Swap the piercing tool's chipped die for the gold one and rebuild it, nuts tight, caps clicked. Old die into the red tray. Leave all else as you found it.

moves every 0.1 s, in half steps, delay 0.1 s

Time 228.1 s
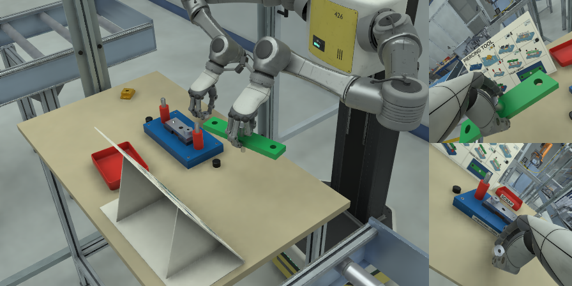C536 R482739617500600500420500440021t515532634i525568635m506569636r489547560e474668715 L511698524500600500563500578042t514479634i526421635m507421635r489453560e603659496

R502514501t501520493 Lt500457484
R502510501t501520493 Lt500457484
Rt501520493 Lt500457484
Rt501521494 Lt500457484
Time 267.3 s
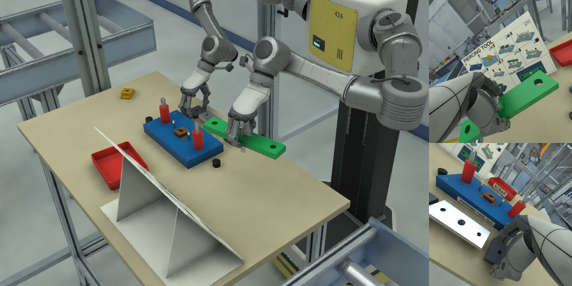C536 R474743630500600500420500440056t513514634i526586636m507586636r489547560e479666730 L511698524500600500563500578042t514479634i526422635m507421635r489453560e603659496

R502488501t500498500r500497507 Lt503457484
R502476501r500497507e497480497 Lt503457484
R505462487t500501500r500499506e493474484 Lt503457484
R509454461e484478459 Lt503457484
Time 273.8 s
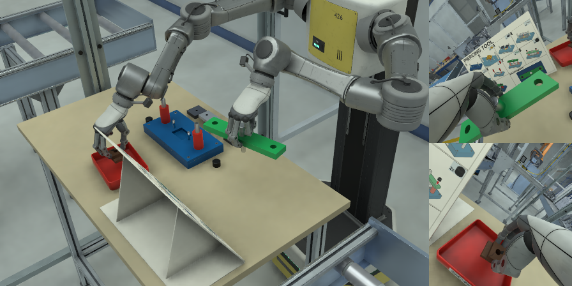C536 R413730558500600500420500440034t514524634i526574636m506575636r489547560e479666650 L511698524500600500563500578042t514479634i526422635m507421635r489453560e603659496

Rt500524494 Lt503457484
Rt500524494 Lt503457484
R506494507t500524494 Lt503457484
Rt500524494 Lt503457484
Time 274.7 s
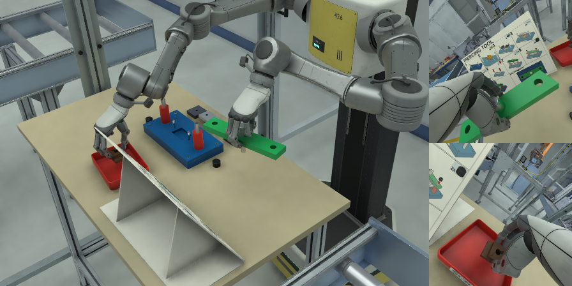C536 R413730558500600500420500440034t514524634i526574636m506575636r489547560e479666651 L511698524500600500563500578042t514479634i526422635m507421635r489453560e603659496

R503522503t499524494 Lt503457484
R504536506t499524494 Lt503457484
R502540505t499524494 Lt503457484
R502530505t499524494 Lt503457484
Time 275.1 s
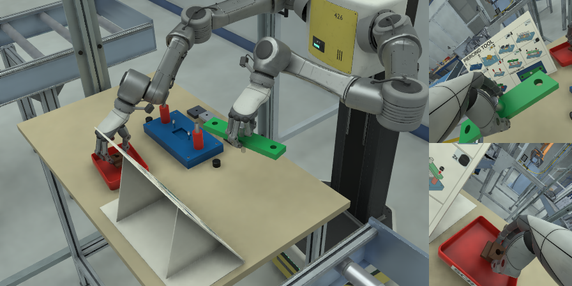C536 R413736558500600500420500440034t514524634i526574636m506575636r489547560e480669650 L511698524500600500563500578042t514479634i526422635m507421635r489453560e603659496

R504514506t499524494 Lt503457484
Rt499524494 Lt503457484
Rt499524494 Lt503457484
Rt499524494 Lt503457484
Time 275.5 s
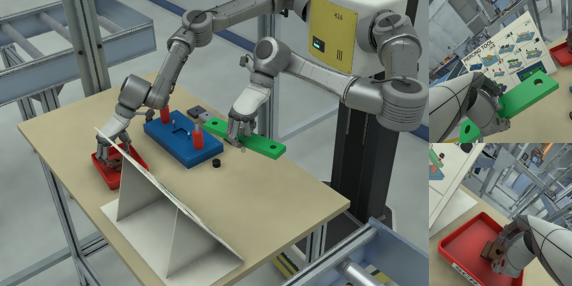C536 R413740558500600500420500440034t514524634i526574636m506575636r489547560e480672649 L511698524500600500563500578042t514479634i526422635m507421635r489453560e603659496

R505496504t499512498i499494499m500494498 Lt503457484
Rt500501500i500500501m500499500 Lt503457484
Rt500499500i500501500m500501500 Lt503457484
Lt503457484
R502496505i500501499m500501499 Lt503457484
Rt500499500i500501500m500501500 Lt503457484
Rt499496500i500505500m500505500 Lt503457484
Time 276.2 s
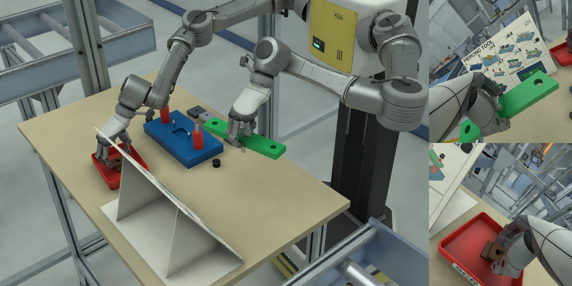C536 R413740558500600500420500440039t514521634i526576636m507576636r489547560e480672649 L511698524500600500563500578042t514479634i526422635m507421635r489453560e603659496

Rt499492499i500509500m500508500r500498505 Lt503457484
R504490506t499494500m500507500 Lt503457484
R504476506t500499500r500499506 Lt503457484
R504466523500504500500r500499506 Lt503457484
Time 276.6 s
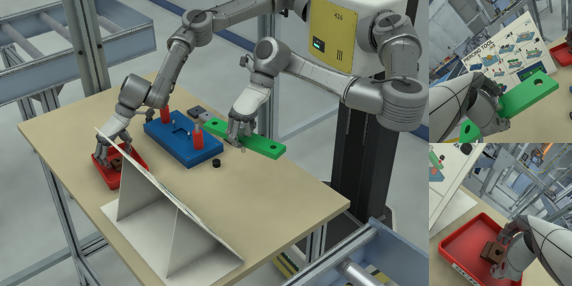C536 R413739558500600500420500440054t513514634i526585636m507584636r489545565e480672649 L511698524500600500563500578042t514479634i526422635m507421635r489453560e603659496

R503466557500512500500r500499505e474472556 Lt503457485
R501476591500518500500e466472588 Lt503457485
R499488611498522499500r500499502e467480601 Lt503457484
R501496618499526497500e474488599 Lt503456484
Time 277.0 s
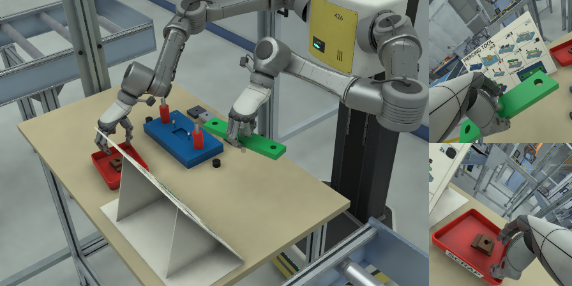C536 R414733570499600500415499448053t513516634i526586636m507585636r489544570e475666661 L511698524500600500563500578042t514479634i526422635m507421635r489453560e603659496

R501500618501526496500e484488595 Lt503457484
R502500617501526498500e487490587 Lt503457484
R500500616501526498500 Lt503457485
R501502618501526498500 Lt503457485
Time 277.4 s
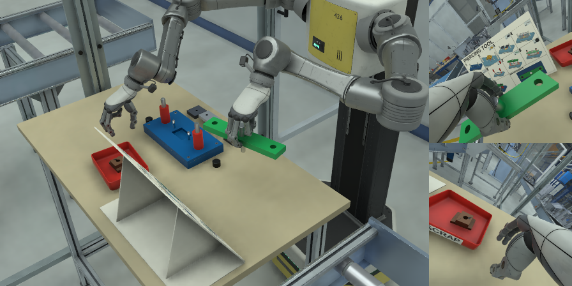C536 R414733593499600499407498464052t513516634i526586636m507585636r489543571e471662683 L511698524500600500563500578042t514479634i526422635m507421635r489453560e603659496

R499500618501526498500 Lt503457484
R496502619501526496500e504490577 Lt503456484
R491502617501526496500e506488571 Lt503457484
R489504616503526499500e510492566 Lt503457485
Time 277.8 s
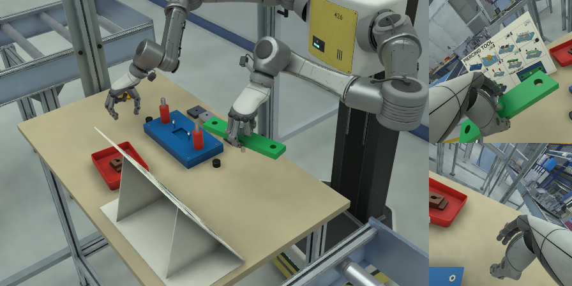C536 R413733617500600499402499482052t513516634i526586636m507585636r489543571e471661702 L511698524500600500563500578042t514479634i526422635m507421635r489453560e603659496

R485506614503524499500e513492565 Lt503457485
R483506614501524498500 Lt503457484
R481504613500526500500 Lt503456484
R483504614500526500500 Lt503457485
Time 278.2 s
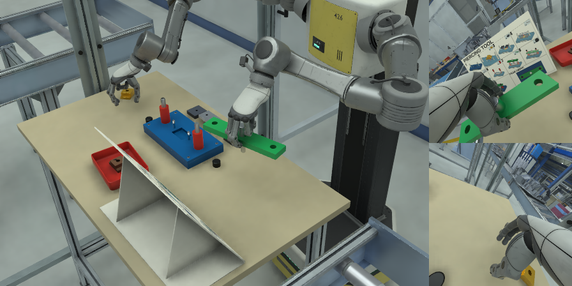C536 R409734643500600499400500502052t513516634i526586636m507585636r489543571e475658721 L511698524500600500563500578042t514479634i526422635m507421635r489453560e603659496

R483504614501526498500e518492548 Lt503457485
R485502604501524498500e517490543 Lt503457484
R488502590502520501500e515494534 Lt503456484
R492502564502514501500 Lt503456485
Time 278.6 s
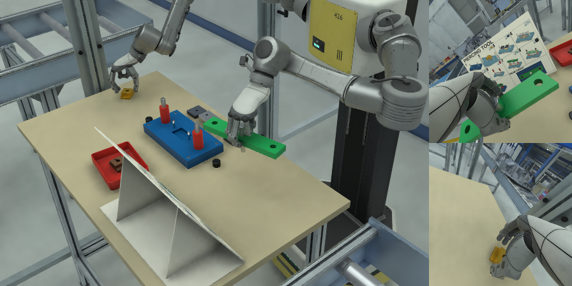C536 R406735663500600499402500518052t513516634i526586636m507585636r489543571e479657730 L511698524500600500563500578042t514479634i526422635m507421635r489453560e603659496

R498500532 Lt503457485
Lt503457484
Lt503456484
Lt503456484i498522493
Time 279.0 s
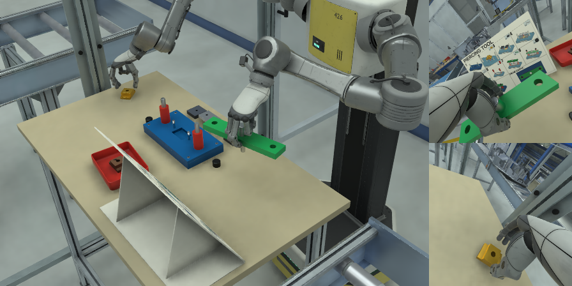C536 R405736669500600500402500522052t513516634i526586636m507585636r489543571e481656734 L511698524500600499563500578042t514479634i526422635m507421635r489453560e603659496

Lt503456484
R503498499 Lt503456484
R501498496 Lt503456484
Lt504456484
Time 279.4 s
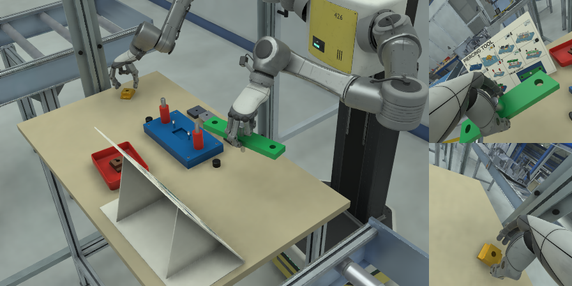C536 R405736669500600500402500522052t513516634i526586636m507585636r489543571e481656733 L511698524500600499563500578042t514479634i527422635m507421635r489453560e603659496

Lt504456484
Lt504456484
Lt504456484
Rt500501500i500499500m500498500 Lt504456484
R504508501500502500500t501505500i500495500m500495500 Lt504456484
R506520502m500494500 Lt504456484
R506522502t501505500i500494500m500494500 Lt504456484
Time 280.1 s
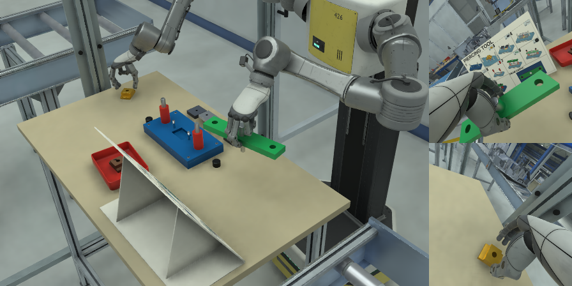C536 R405736668500600500403500522049t513518634i526584636m507583636r489543571e480656733 L511698524500600499563500578042t514479634i527422635m507421635r489453560e603659496

R504516501t501504500i500494500m500494500 Lt504456484
R502508501t501504500i500494500m500494500 Lt504456484
R503504499t501504500i500494500m500499499 Lt504456484
R504502500t500503500i500498500m500498499 Lt504456484
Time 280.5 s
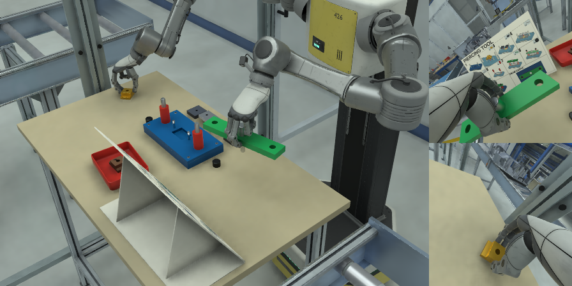C536 R405740669500600500403500523038t514523634i526577636m507576636r489543571e480659732 L511698524500600499563500578042t514479634i527422635m507421635r489453560e603659496

Rt501509498i499496499m500495498r500501498 Lt504456484
Rt501516497i499492498m500491498r500500497 Lt504456484
Rt501517496i499491497m500490497r500500497 Lt504456484
R504492501t501518496i499490498m500489497r500500497 Lt505456484
R504484501t501518496r500500497 Lt505456484
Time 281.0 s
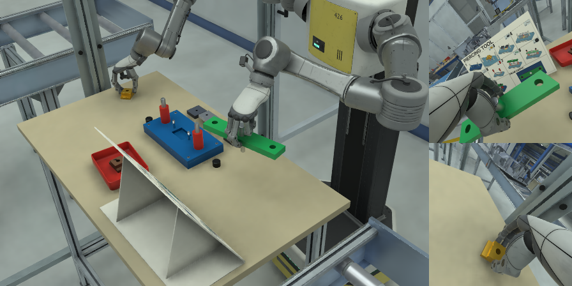C536 R405741669500600500403500523035t514524634i526575636m507576635r489543569e480659732 L511698524500600499563500578042t514479634i527422635m507421635r489453560e603659496

R502456501t501518496m499490497r500500497 Lt505456484
R502422501t501518496r500500497 Lt505456484
R503396499t501518496r500501497e507450505 Lt505456484
R504388500t501518496r500501497 Lt505456484
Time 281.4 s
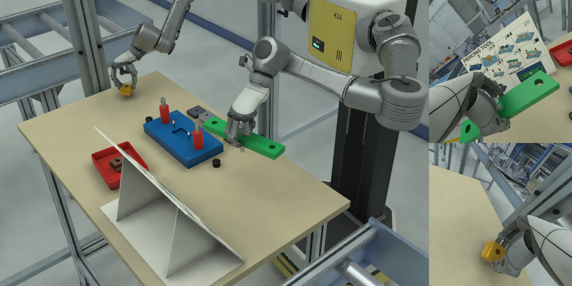C536 R405733669500600500403500523035t514524634i526575636m507575636r489544565e481655734 L511698524500600499563500578042t514479634i527422635m507421635r489453560e603659496

R511390487500496500500t501518496r500501497 Lt505456484
R524398473500492500500t501518496r500501498 Lt505456484
R539426449500484500500t501518496r500501499 Lt505456484
R554458427500478500500t501518496r500502499 Lt505456484
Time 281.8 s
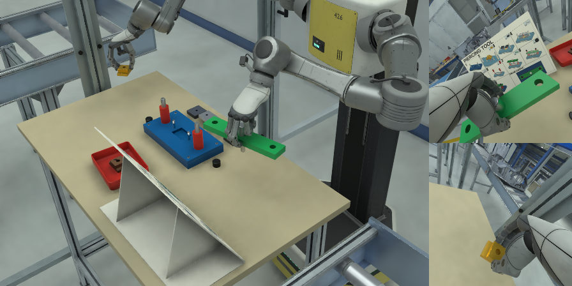C536 R407712666500600500402500520035t514524634i526575636m506575636r489545561e483646736 L511698524500600499563500578042t514479634i527422635m507421635r489453560e603659496

R566484414500472500500t501518496e486496471 Lt505456484
R567492410500472500500t501518496e483496466 Lt505456484
R567494412500472500500t501518496e482496459 Lt505456484
R568496413501472498500t501518496 Lt505456484
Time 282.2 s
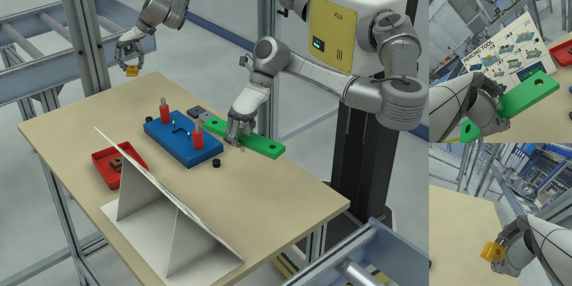C536 R419707649499600500400499502035t514524634i526575636m506575636r489547560e481644732 L511698524500600500563500578042t514479634i527422635m507421635r489453560e603659496

R568496413501472498500t501518496 Lt505456484
R567496412498472499500t501518496 Lt505456484
R567496412498472499500t501518496 Lt506456484
R566496414498472499500t501518496e481504443 Lt506456484
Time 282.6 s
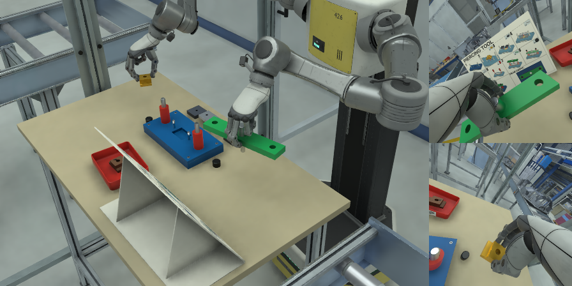C536 R432707631500600500402500482035t514524634i526575636m506575636r489547560e478644723 L511698524500600499563500578042t514479634i527422635m507421635r489453560e603659496

R568496415500472500500t501518496e482504441 Lt506456484
R566494414500472500500t501518496e484502438 Lt506456484
R567496412498472499500t501518496e485506434 Lt506456484
R567496412498472499500t501518496e487506430 Lt506456484
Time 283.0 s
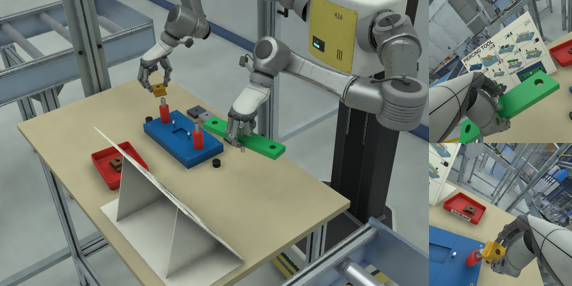C536 R445707612500600500407500463035t514524634i526575636m506575636r489547560e474645712 L511698524500600499563500578042t514479634i527422635m507421635r489453560e603659496

R567504417500472500500t501518496e488510431 Lt506456484
R564514420500474500500t501518496e490518427 Lt506456484
R549546440498480499500t501518496m500491498e492540439 Lt506456484
R530576462498488499500t501518496e493558458 Lt506456484
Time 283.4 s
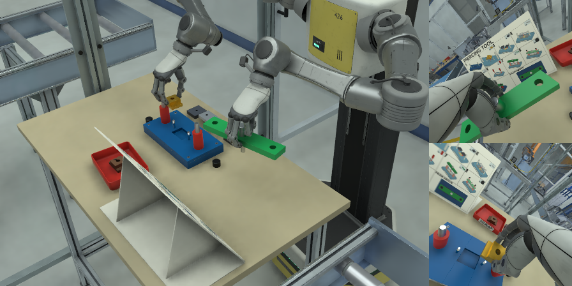C536 R458709594500600501416500445035t514524634i526575636m506575636r489547560e472647697 L511698524500600500563500578042t514479634i527422635m507421635r489453560e603659496

R514594486498494499500t501518495m500491497e494564476 Lt506456484
R504588500t501518496e495562490 Lt506456484
R502564505t501518496e498548495 Lt506456484i497522493
R502540505t501518496e500534496 Lt506456484
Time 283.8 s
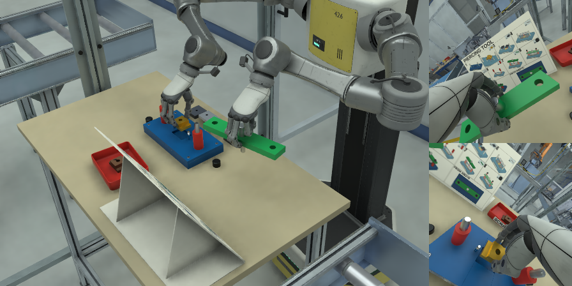C536 R462726588500600500420500440035t514524634i526575636m507575636r489547560e470658691 L511698524500600500563500578042t514479634i527422635m507421635r489453560e603658496

R501510503t501518495e501510498 Lt506456484
Rt501518495 Lt507456484
Rt501518496 Lt507456484
Rt501518496 Lt507456484
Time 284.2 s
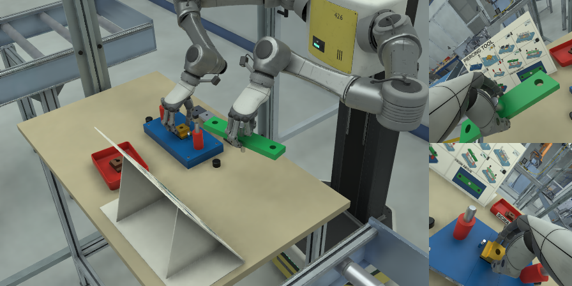C536 R462732588500600500420500440035t514524634i526575636m507575636r489547560e470662691 L511698524500600500563500578042t514479634i527422635m507421635r489453560e603659496

Rt501518496 Lt507456484
Rt501518496 Lt507456484
R500496504t501518496 Lt507456484
Rt501518496 Lt507456484
R500496504t501518496 Lt507456484
Rt501518496 Lt507456484
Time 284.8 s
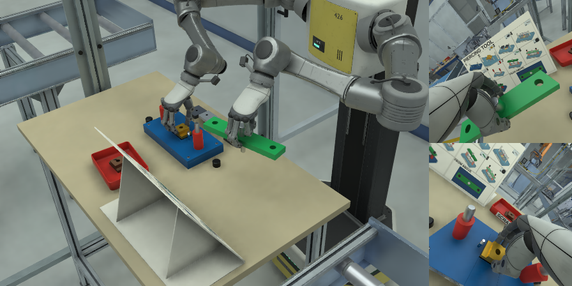C536 R462732589500600500420500440035t514524634i526575636m507575636r489547560e470662692 L511698524500600500563500578042t514479634i527422635m507421635r489453560e603659496

Rt501518496 Lt507456484
Rt501518496 Lt507456484i496523493
R503496503500500504500t501518496 Lt507456484
R503496503502500516500t501518496 Lt507456484
R504496501504502523500t501518496
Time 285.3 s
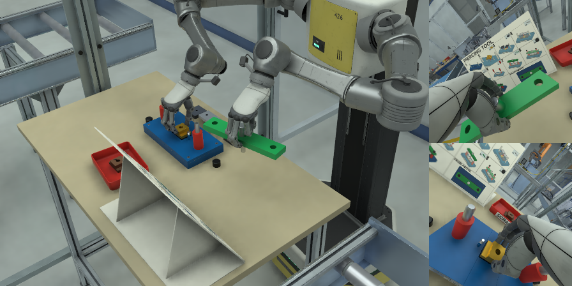C536 R462732589498600500420498440035t514524634i526575636m507575636r489547560e470662692 L511698524500600500563500578042t514479634i526422635m507421635r489453560e603659496

R504498501t501518496
R506502500t501518496
R510502502t501518496
R512498503t501518496
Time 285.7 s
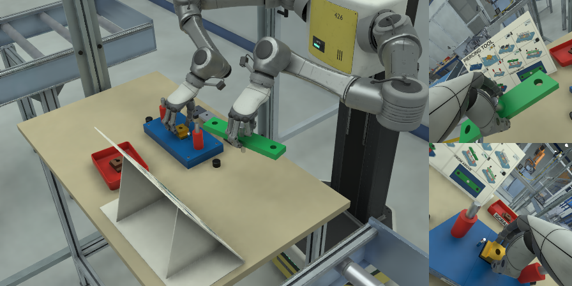C536 R462732589489599502420492441035t514524634i526575636m507575636r489547560e470663689 L511698524500600500563500578042t514479634i526422635m507421635r489453560e603659496

R507498503499500497500t501518496
R501500503498500493500t501518496
R499502504498500488500t501518496
R499502504498500488500t501518496
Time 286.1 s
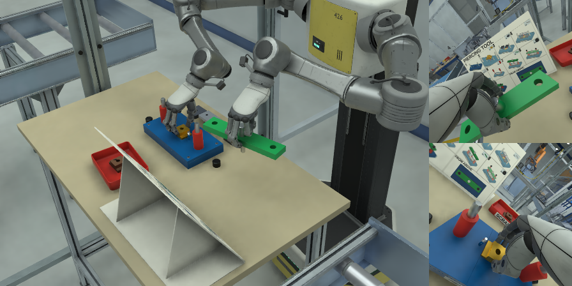C536 R463733589492600501419494441035t514524634i526575636m507575636r489547560e470664689 L511698524500600500563500578042t514479634i526422635m507421635r489453560e603659496

Rt501518496
R501496503t501518496
Rt501518496
Rt501518496
R501498503t501518496
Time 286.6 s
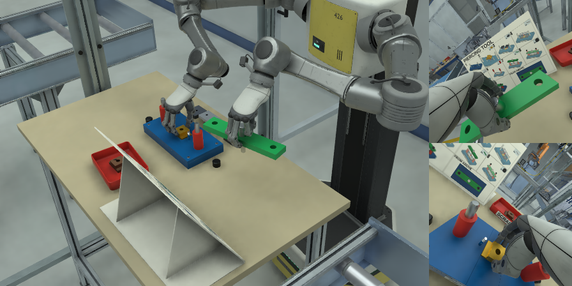C536 R462734589496600501419497441035t514524634i526575636m507575636r489547560e470664691 L511698524500600500563500578042t514479634i526422635m507421635r489453560e603659496

R499504502499500497500t501518496
R499508502500500496500t501518496
R499504502t501518496
Rt501518496
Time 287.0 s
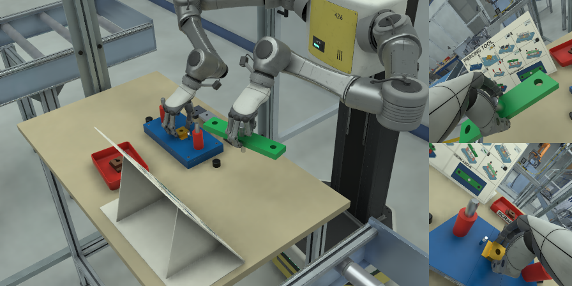C536 R462735589498600501419499441035t514524634i526575636m507575636r489547560e470665691 L511698524500600500563500578042t514479634i526422635m507421635r489453560e603659496

Rt501518496
Rt501518496
R501500503t500511498i499495499m500495499
R501498503t500502500i500499500m500499500
Rt500499500i500501500m500501500
hold
Ri500501500m500501500
Rt500499500i500501500m500501500
R503492503t499497500i500504500m500504500
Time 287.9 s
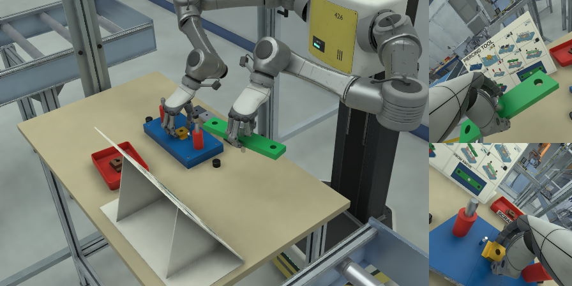C536 R462735589498600501419499441039t514522634i526576636m507577636r489547560e470665691 L511698524500600500563500578042t514479634i526422635m507421635r489453560e603659496

R503480503t499493500i500509500m500508500r500498504
R511468511t499491500i500511500m500510500r500499505
R532466528t498490500i500511500m500511500r500499506e500476517
R554472549r500499506e498478533
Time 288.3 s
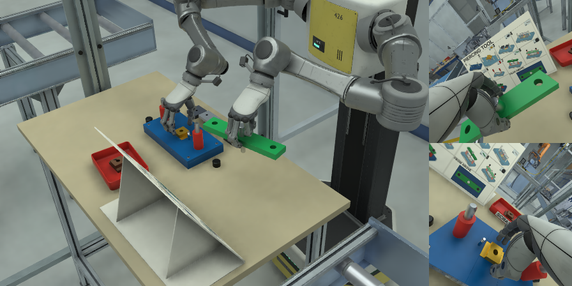C536 R465730591498600500419499441060t512512634i526588636m507588636r489545565e470662693 L511698524500600500563500578042t514479634i526422635m507421635r489453560e603659496

R564488566501498498500t500497499i500504499m500504499r500499505e501490546
R556504582t500500499r500499504e504502562
R532514594t500501500r500499502e508504578
R510520601499500497500e514504596
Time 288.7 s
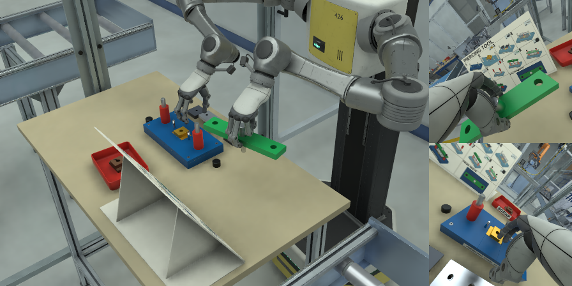C536 R475729604498600500420499440066t512509633i526592635m507592635r489544571e471660701 L511698524500600500563500578042t514479634i526422635m507421635r489453560e603659496

R496522604e522500603
R490522601
R489520588
R493516568501498498500
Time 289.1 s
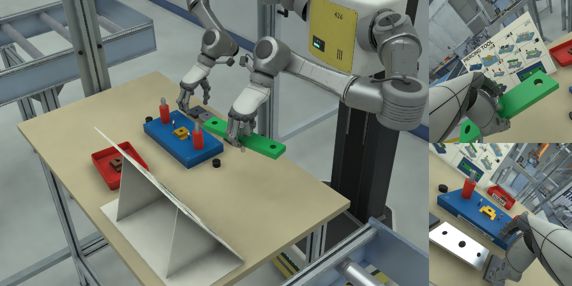C536 R474734624499600499420499440066t512510634i526592635m507592635r489544571e476661722 L511698524500600500563500578042t514479634i526422635m507421635r489453560e603659496

R497508535
hold
hold
R502496501
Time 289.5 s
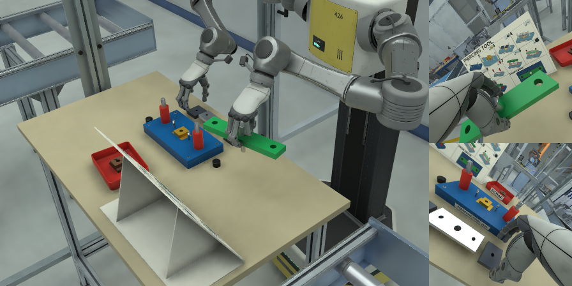C536 R473736631500600500420500440066t512510634i526592635m507592635r489544571e479660731 L511698524500600500563500578042t514479634i526422635m507421635r489453560e603659496

R501502503t500503500i500496500m500497500
R502518501t501505500i500494500m500495500
R502532501i500494500
R502530501t501504500i500495500m500495500
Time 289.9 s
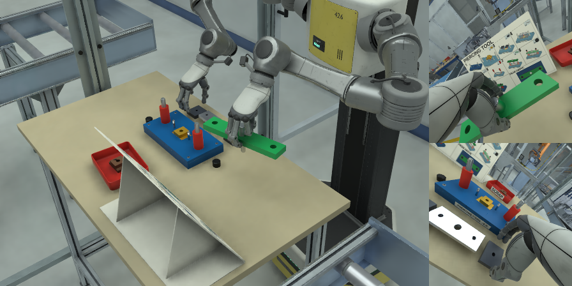C536 R473738630500600500420500440058t512513634i526588635m507588635r489544571e479661731 L511698524500600499563500578042t514479634i526422635m507421635r489453560e603659496

R504522501t501504500i500495500m500495500
R504512501t501504500i500495500m500495500
Rt500499500i500495500m500495500
Rt500503500i499499500m500499500
